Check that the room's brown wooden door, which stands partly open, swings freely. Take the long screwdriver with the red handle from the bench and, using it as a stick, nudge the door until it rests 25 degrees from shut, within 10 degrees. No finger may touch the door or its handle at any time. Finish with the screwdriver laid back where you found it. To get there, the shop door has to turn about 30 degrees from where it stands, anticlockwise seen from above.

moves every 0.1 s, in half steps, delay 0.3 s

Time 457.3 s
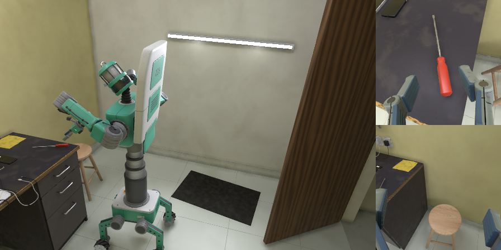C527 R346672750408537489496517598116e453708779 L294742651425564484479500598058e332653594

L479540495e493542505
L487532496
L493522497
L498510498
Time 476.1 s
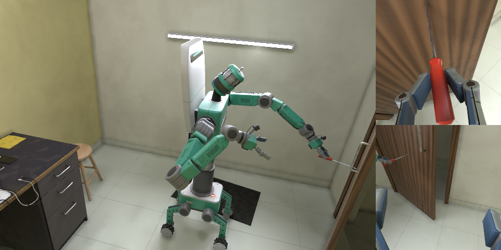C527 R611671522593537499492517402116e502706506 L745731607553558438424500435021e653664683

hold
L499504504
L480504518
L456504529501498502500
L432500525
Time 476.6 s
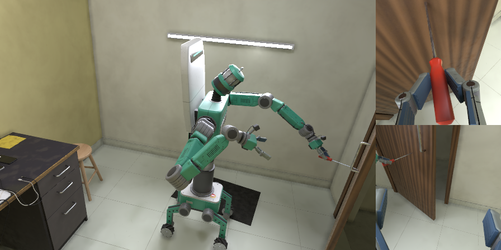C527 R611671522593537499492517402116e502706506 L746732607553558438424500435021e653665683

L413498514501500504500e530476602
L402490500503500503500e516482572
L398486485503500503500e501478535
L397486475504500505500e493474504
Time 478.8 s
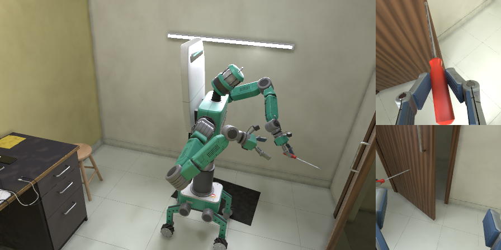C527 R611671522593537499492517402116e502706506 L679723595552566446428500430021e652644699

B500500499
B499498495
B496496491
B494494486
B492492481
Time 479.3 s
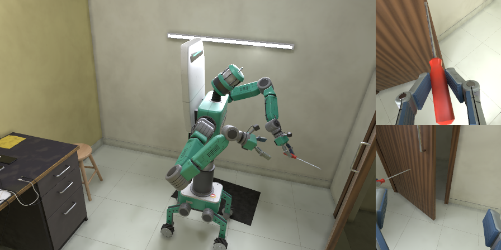C527 R611671522593537499492517402116e502706506 L679722595552566446428500430021e652643699

B490490475
B488488470
B486487466
B483485462
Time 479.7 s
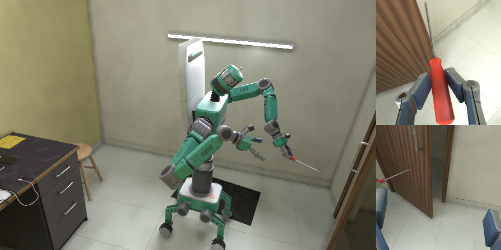C527 R603671518593537495488517402116e493706507 L674722588550566444425500434021e651643692

B481484458
B480482452
B478479447
B476477444
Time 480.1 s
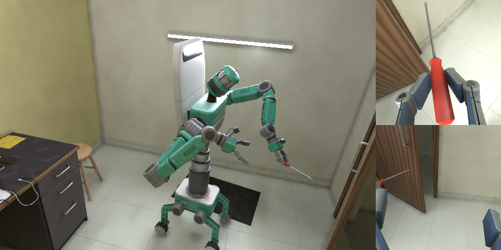C527 R582672510592538486478517404116e469707510 L660724572544566439419499441021e646643678

B474476440
B473476436
B471475433
B470474430
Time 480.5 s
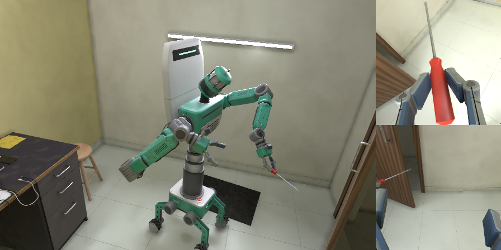C527 R545672501588537471463518409116e435708520 L632723550534566433411500455021e635643656

B469473427
B467471424
B466470422
B465470420
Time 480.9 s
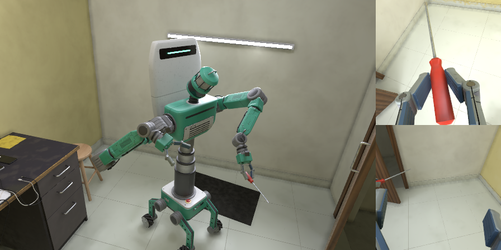C527 R498672499581537454445518418116e394708540 L593723529520566427403500474021e618643633

B465470418
B464469417
B463468416
B463468416
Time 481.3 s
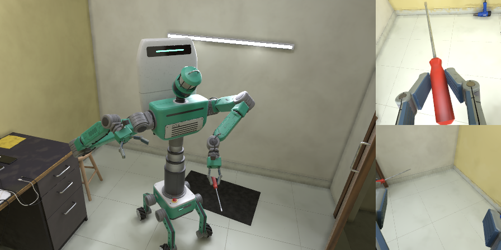C527 R443672508568537436428518433116e352708573 L542723515502566425400500498021e591643610

B463468415
B463468414
B463468414
B463468415
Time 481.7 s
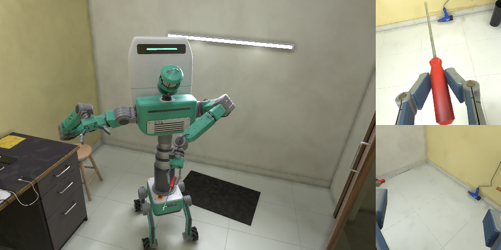C527 R389672533549537421413518454116e317708618 L487723515483566427403500523021e558643593

B463469416
B464469417
B464469418
B465470420
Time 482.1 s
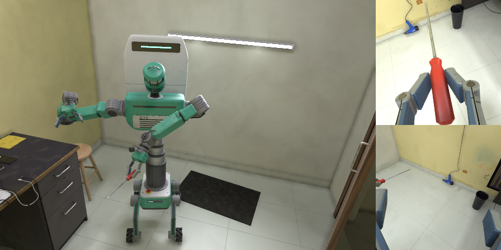C527 R341672571527537411404518478116e294708672 L431723528464566434412500548021e521643586

B466471422
B467472424
B467472427
B469473430
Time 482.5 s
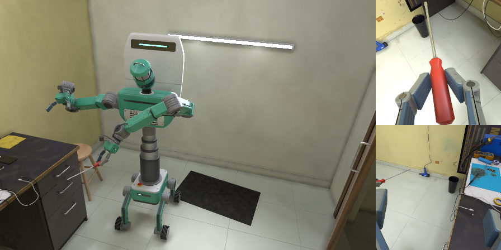C527 R307672618504537407402518503116e286708728 L383723554449566445427500568021e484643587

B470474433
B471476437
B473477440
B476478444
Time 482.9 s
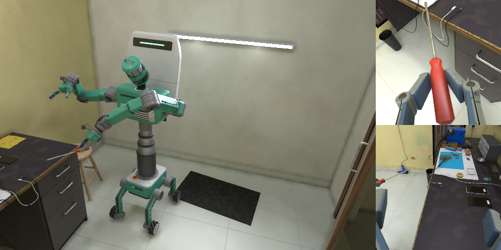C527 R287672667483537409405518525116e291707778 L346723587438566458444500583021e453643596

B478479447
B479481451
B481483455
B484485460
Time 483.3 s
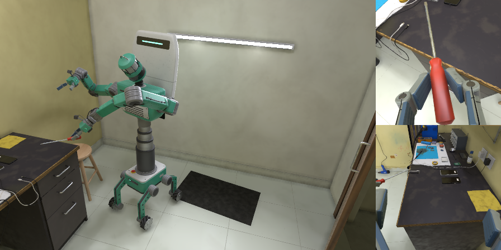C527 R279672710466537414411518542116e304707819 L323723621431566470460500592021e431642609

B487486464
B489488469
B490490474
B492492479
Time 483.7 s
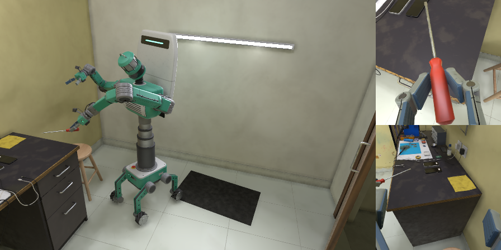C527 R279672743454537419418517554116e318707846 L310722648427566480474500596021e415642622

B494494485
B496497490
B498499495
hold
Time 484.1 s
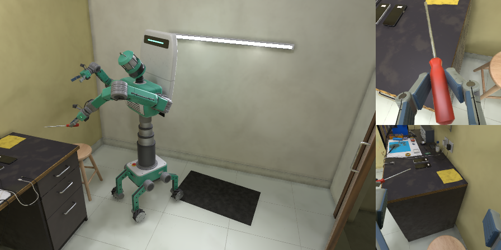C527 R280672762448537423423518561116e328707862 L303723665426566486482500598021e406642630

hold
hold
hold
R503500503 L501500498
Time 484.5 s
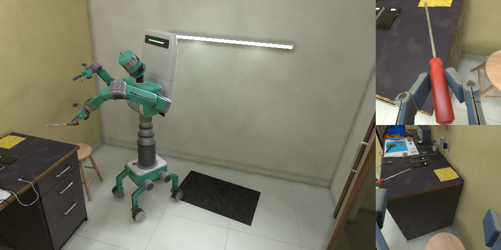C527 R281672765446537424424517562116e331707865 L302723668426566488484500599021e404642631

L487502481
L470508464
L460518451500500503500
L457528449e469550506
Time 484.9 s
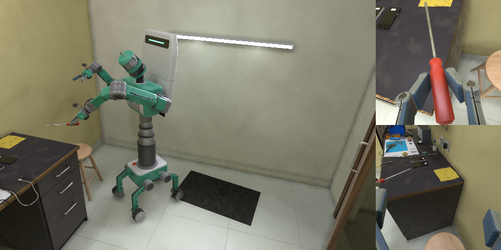C527 R281672765446537424424517562116e331708865 L302723668426566488484500599021e404642632

L457546449e464566506
L462562452
R504498498 L474574465499500504500
L487576478
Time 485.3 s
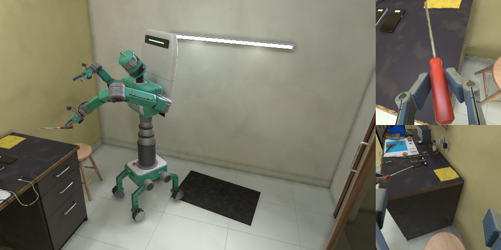C527 R281672766446537424424517562116e331708865 L293727658425565488483500599021e401648631

L498572490
L503562497e477566512
L506552499
L507542498
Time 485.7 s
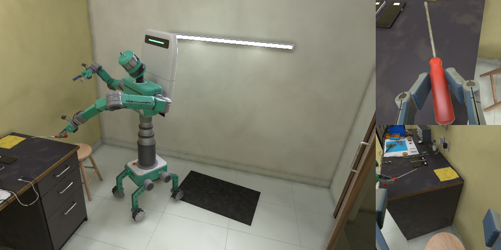C527 R281672765446537424424517562116e331708865 L285742651424564488484500599021e396662630

L506530499
L506522499
L507516501
L506512499
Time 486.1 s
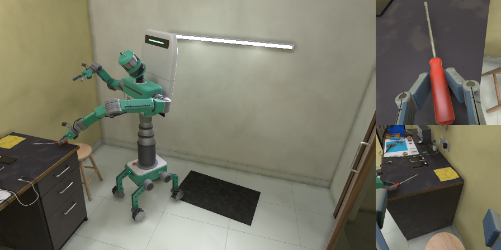C527 R281672765446537424424517562116e331708865 L285754650424564487483500599021e395672629

L506508499
hold
hold
hold
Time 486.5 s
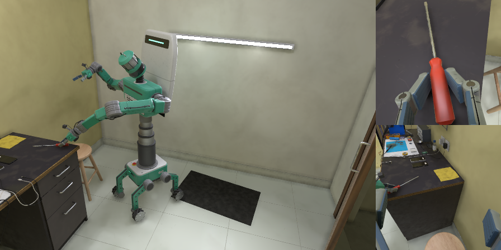C527 R281672765446537424424517562116e331708865 L285757650424564487484500599021e394675630

L506500499500498500530
hold
hold
hold
hold
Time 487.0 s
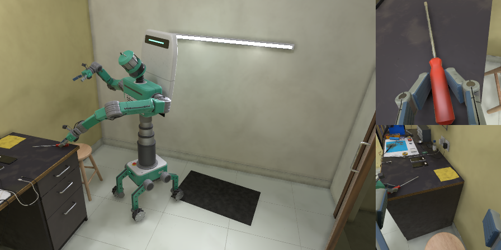C527 R281672765446537424424517562116e331708865 L285758650424564487483500598023e394675630

hold
L508490499
L513470500
L520450501e498466509
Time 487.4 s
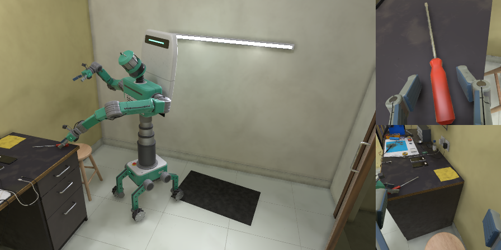C527 R281672765446537424424517562116e331708865 L285758650424564487483500598052e394675630

L527438505e505456504
L535430505498500499500e509444505
L539422506e513436506
L545422509e516438506
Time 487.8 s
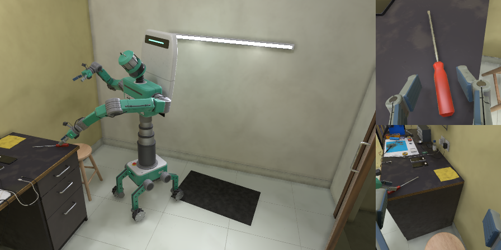C527 R281672765446537424424517562116e331708865 L287750650424564487483500598052e396670628

L548428508e519442505
L545438509e516450508
L540448508e514456512
L530462504e505472512
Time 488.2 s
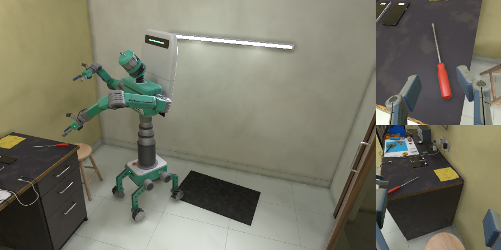C527 R281672765446537424424517562116e331708865 L296733652424564486483500598052e402655625

L516484503
L506498499
hold
hold
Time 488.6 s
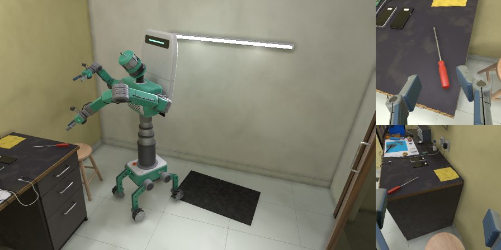C527 R281672765446537424424517562116e331708865 L302723654424564486483500598052e409645624

hold
hold
L507500501
L509498502
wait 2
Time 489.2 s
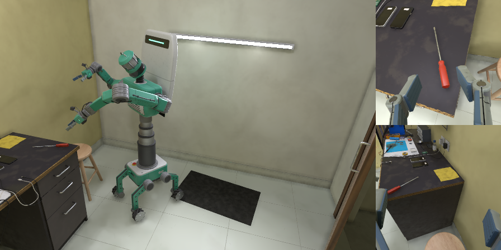C527 R281672765446537424424517562116e331708865 L302723654425564486483500598052e409644624

hold
hold
hold
hold
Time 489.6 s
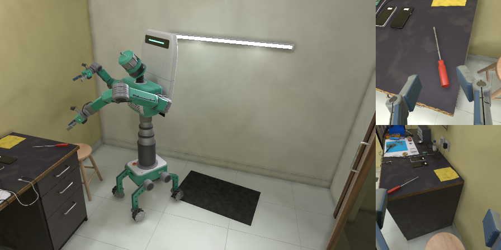C527 R281672765446537424424517562116e331708865 L303723654425564486483500598052e410644624

hold
hold
hold
hold
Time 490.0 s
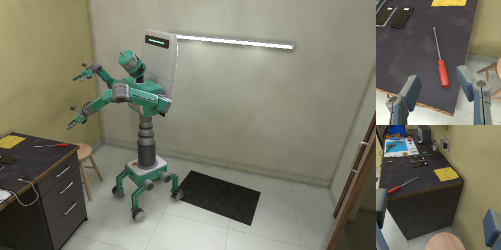C527 R281672765446537424424517562116e331708865 L303723654425564486483500598052e409644624

hold
hold
hold
hold
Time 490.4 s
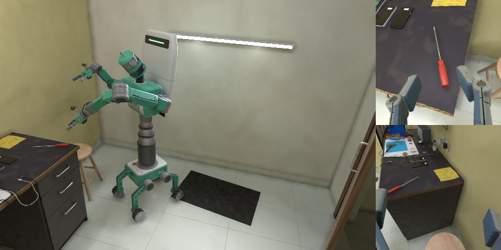C527 R281672765446537424424517562116e331708865 L303723654425564486483500598052e409644624

done
